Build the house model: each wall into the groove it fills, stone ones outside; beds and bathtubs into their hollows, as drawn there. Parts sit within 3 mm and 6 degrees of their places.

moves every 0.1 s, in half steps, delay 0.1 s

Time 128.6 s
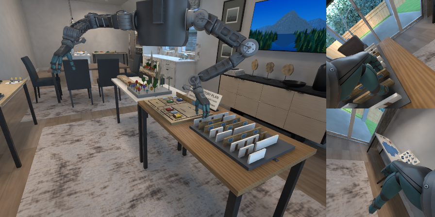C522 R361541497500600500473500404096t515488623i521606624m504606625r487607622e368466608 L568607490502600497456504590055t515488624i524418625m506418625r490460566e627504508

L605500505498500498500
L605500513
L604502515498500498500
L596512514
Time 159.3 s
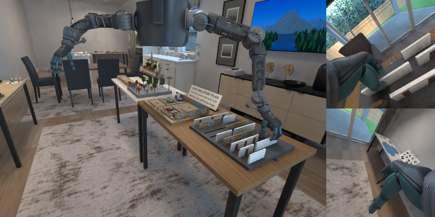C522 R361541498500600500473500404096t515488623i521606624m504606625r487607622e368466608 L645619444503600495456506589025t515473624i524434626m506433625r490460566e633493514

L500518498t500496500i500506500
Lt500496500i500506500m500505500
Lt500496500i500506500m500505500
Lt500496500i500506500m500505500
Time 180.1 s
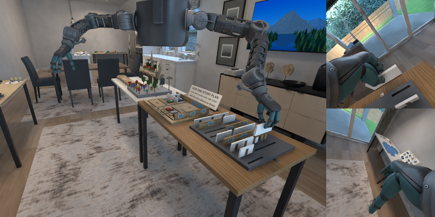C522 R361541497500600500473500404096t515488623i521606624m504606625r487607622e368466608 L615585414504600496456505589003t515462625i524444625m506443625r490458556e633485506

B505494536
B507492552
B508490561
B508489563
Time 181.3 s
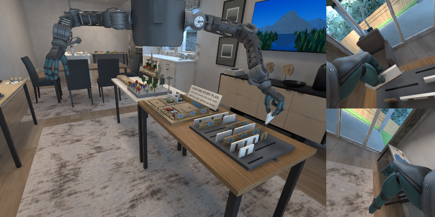C522 R375541458500600500500500400096t515488623i521606624m504606625r487607622e352466566 L643585447505600497433505574003t515462625i524444625m506443625r490458556e635485541

hold
L466502505
L431504510
L405506516500502500500
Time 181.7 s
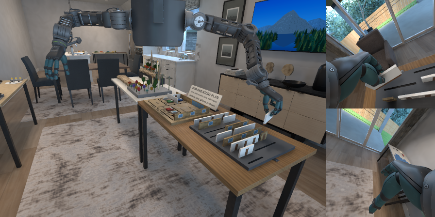C522 R376541458500600500500500400096t515488623i521606624m504606625r487607622e352466566 L638585447505600497433505574003t515462625i524444625m506443625r490458556e635486541

L397506517
L393506519500502500500
L391508521500504500500
L394508523500506500500
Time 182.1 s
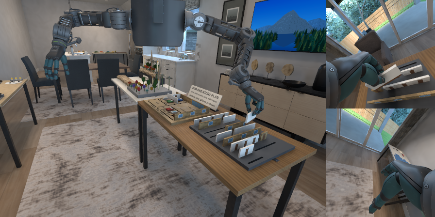C522 R375541458500600500500500400096t515488623i521606624m504606625r487607622e352466566 L616586451505600497434506575003t515462625i524444625m506443625r490458556e633492542

L394508525
L394506527500504500500
L394508529500506502500
L396508531500506502500e472556502
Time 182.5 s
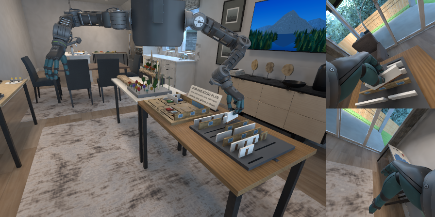C522 R375541458500600500500500400096t515488623i521606624m504606625r487607622e352466566 L593588456505600496437506577003t515462625i524444625m506443625r490458556e629503543

L399508535500504500500e466558501
L399508537500504500500e462560503
L399508541500506500500e458560506
L401510544e455558508
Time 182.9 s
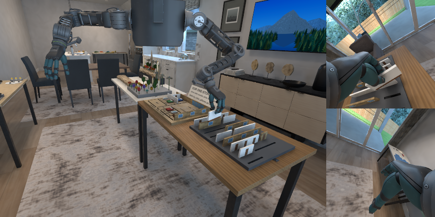C522 R375541458500600500500500400096t515488623i521606624m504606625r487607622e352466566 L569590464504600496441506580003t515462625i524444625m506443625r490458556e619519544

L402510548500504502500e453556510
L404510552500506502500e451552512
L409508558500506500500e451548514
L411508564500504500500i498508497r499499500e449542518
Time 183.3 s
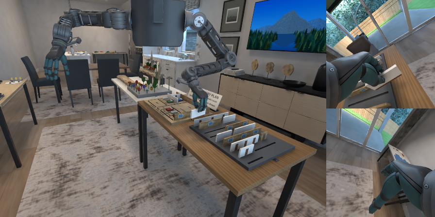C522 R376541458500600500500500400096t515488623i521606624m504606625r487607622e352466566 L548591475504600496444506582003t515462625i524444625m506443625r490458556e609530547

L415510567500504500500e450538522
L422510575500504500500e454532526
L429510580502506500500e460528529
L435510588502506502500e465520535
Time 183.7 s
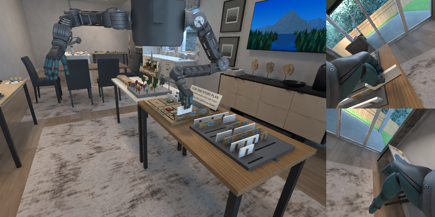C522 R375541458500600500500500400096t515488623i521606624m504606625r487607622e352466566 L531593491504600495447506584003t515462625i524444625m506443625r489457556e599537552

L444510593500504502500e471514539
L454510598500504500500e477506542
L462510602500506500500e484502544
L473508605500506500500e492494545
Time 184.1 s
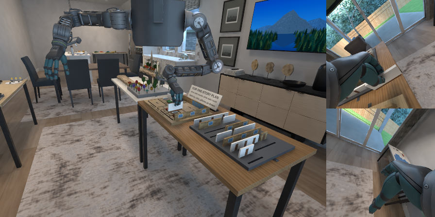C522 R375541458500600500500500400096t515488623i521606624m504606625r487607622e352466566 L520595511503600495450506586003t515462625i524444625m506443625r489457556e594539561

L481508608500504500500e498490544
L485508610502504500500e498488544
L485508610502506500500e498488542
L487508609500506500500e493482557
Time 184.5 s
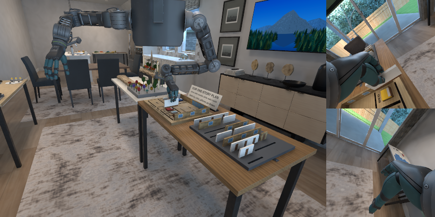C522 R375541458500600500500500400096t515488623i521606624m504606625r487607622e352466566 L517597532503600495453506588003t515462625i524444625m506443625r489457556e593538568

L487506607500504500500e490478567
L485508610500504500500
L485508608500504500500
L487512607e479474560
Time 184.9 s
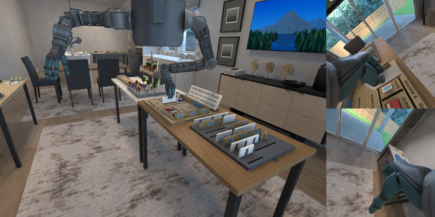C522 R376541458500600500500500400096t515488623i521606624m504606625r487607622e352466566 L513598558503600494456506590003t515462625i524444625m506443625r489457556e590533582

L489520603502502500500e475476558
L489540585
L493556557
L496548528
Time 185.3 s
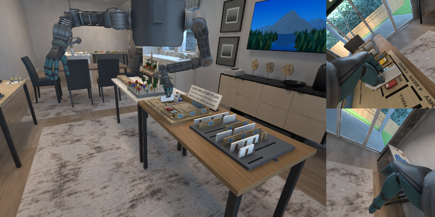C522 R376541458500600500500500400096t515488623i521606624m504606625r487607622e352466566 L511606575503600495457506590003t515462625i524444625m506443625r489457556e584530591

L499530510
L500514500
hold
L500500500
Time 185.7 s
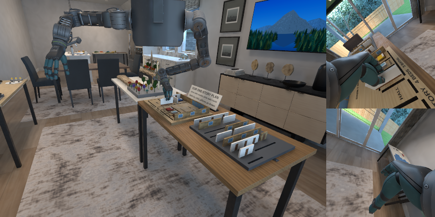C522 R375541458500600500500500400096t515488623i521606624m504606625r487607622e352466566 L510610577503600495457506590003t515462625i524444625m506443625r489457556e583531591

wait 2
L500502502500500502500
L500506502
L500510502500500502500
L500514500
L500522500
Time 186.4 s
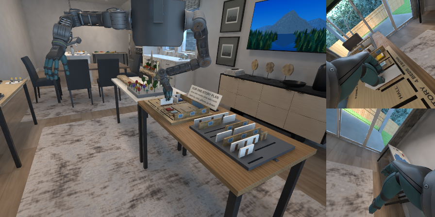C522 R375541458500600500500500400096t515488623i521606624m504606625r487607622e352466566 L510612577501600495457505590003t515462625i524444625m506443625r489457556e583531591

L500528500
L498524500
L500516500
L500508500
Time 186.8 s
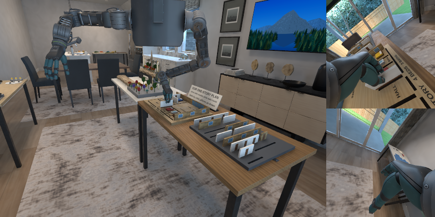C522 R375541458500600500500500400096t515488623i521606624m504606625r487607622e352466566 L510617577501600495457505590003t515462625i524444625m506443625r489457556e581533590

hold
hold
Lt501485495m500506498
hold
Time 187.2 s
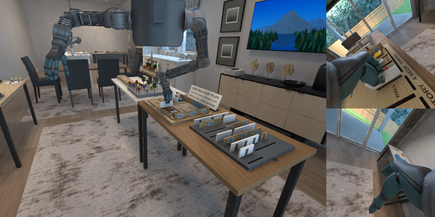C522 R376541458500600500500500400096t515488623i521606624m504606625r487607622e352466566 L510617577501600495457505590003t515462625i524444625m506443625r489457556e581533590

hold
hold
L502502502497500506500
L504504504495500510500
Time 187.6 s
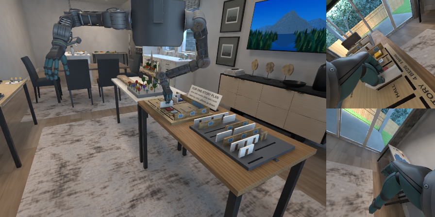C522 R375541458500600500500500400096t515488623i521606624m504606625r487607622e352466566 L510617577500600494457505590003t515461625i524444625m506443626r489457556e581533590

L506508503
L502510500
L500508500
L502506500
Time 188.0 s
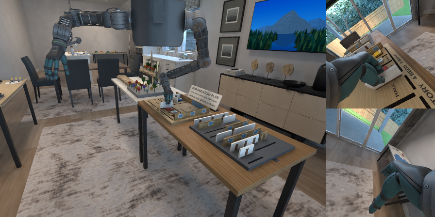C522 R375541458500600500500500400096t515488623i521606624m504606625r487607622e352466566 L511619577497600493457505590003t515461625i524444625m506443626r489457556e582532589

L502508502
L500510500502500496500
L496510498503500494500
L496510498503500494500
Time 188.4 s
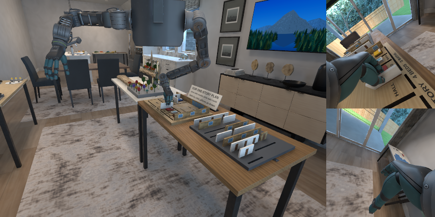C522 R375541458500600500500500400096t515488623i521606624m504606625r487607622e352466566 L511621577499600494457505590003t515461625i524443625m506443626r489457556e581533589

L498506498504500496500
hold
hold
L500502502
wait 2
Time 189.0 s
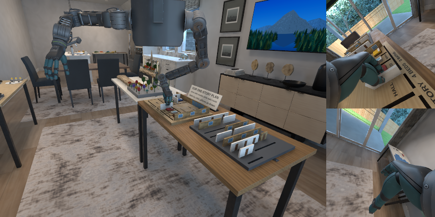C522 R375541458500600500500500400096t515488623i521606624m504606625r487607622e352466566 L510622577501600496457504590003t515461625i524443625m506443626r489457556e579534590

Lt500493498i499504499m500504499
Lt499500500i500501500m500501500
Lt500502500i500498500m500498500
Lt500504500i500496500m500496500
Lt500511499i501489500m500489499r500501502
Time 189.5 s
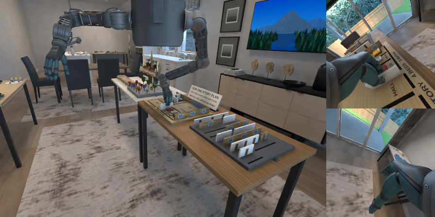C522 R375541458500600500500500400096t515488623i521606624m504606625r487607622e352466566 L510622577501600496457504590006t514463625i524443625m506442626r489457556e579534590

Lt500516499i500485500m500486499r501502506
Lt500512500i500490500m500490500r501503507
Lr501502506
Lr500501505
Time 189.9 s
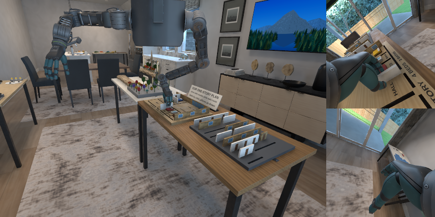C522 R376541458500600500500500400096t515488623i521606624m504606625r487607622e352466566 L511622577501600496457504590034t514478624i524428625m506429625r490460562e579534590

hold
L500498500t501499500
hold
L500488500
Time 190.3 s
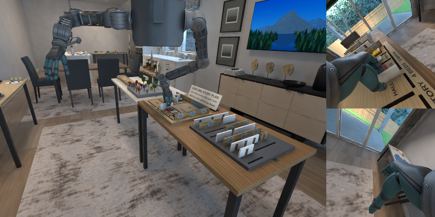C522 R376541458500600500500500400096t515488623i521606624m504606625r487607622e352466566 L510622577501600496457504590035t515478625i524428625m506428626r490460566e579534590

L500468500
L505448488e526490498
L513436465e539490489
L524444432
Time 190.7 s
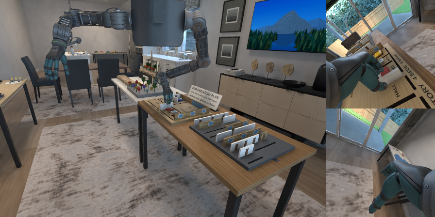C522 R375541458500600500500500400096t515488623i521606624m504606625r487607622e352466566 L511615577501600496457504590034t515478625i524429625m506428626r490460566e582532590

L530468409
L535490395498500498500
L535498391
L539500392e538502451
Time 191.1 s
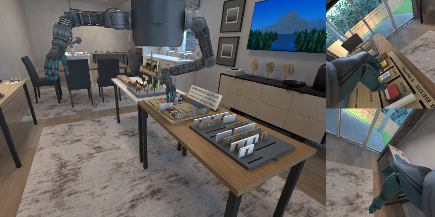C522 R376541458500600500500500400096t515488623i521606624m504606625r487607622e352466566 L517608559501600496457504590034t515478625i524428625m506428626r490460566e592531584

L543500394e540500448
L552498397e544492452
L558498405e546486454
L569500410
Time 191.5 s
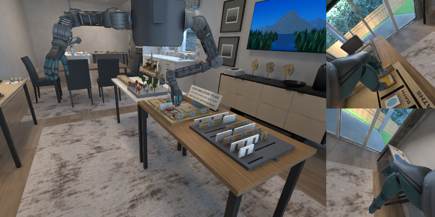C522 R375541458500600500500500400096t515488623i521606624m504606625r487607622e352466566 L528608534502600496457505590034t515478625i524428625m506428626r490460566e603530572

L575500415
L584498425
L589498432
L595500440500500498500
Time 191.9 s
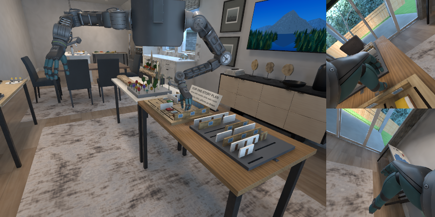C522 R375541458500600500500500400096t515488623i521606624m504606625r487607622e352466566 L542608519502600496457505590034t515478625i524429625m506428626r490460566e612524565

L598500446e557436459
L600500449e553432457
L602500453
L597510456
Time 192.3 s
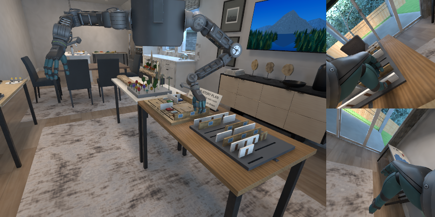C522 R376541458500600500500500400096t515488623i521606624m504606625r487607622e352466566 L563608507503600496456505590034t515478625i524428625m506428626r490460566e624511557

L585524461
L558530473
L527528488
L504520498
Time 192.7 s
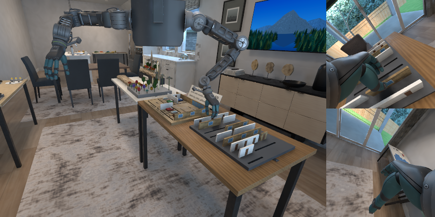C522 R376541458500600500500500400096t515488623i521606624m504606625r487607622e352466566 L581612499503600496456505590034t515478625i524428625m506428626r490460566e629502552

hold
L500502502
hold
hold
